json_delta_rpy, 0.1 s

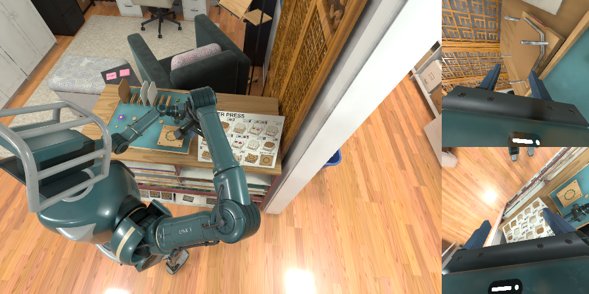R 373 -187 1321, 0 0 -100, 0 100 0, 110. L 693 157 931, 70 -62 -35, -17 33 -93, 60. Base. Camera 77 -457 1952, 43 30 -85, 59 -81 1

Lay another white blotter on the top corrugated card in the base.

{"left": {"position": {"x": -0.5, "y": -1.1, "z": 1.0}}}
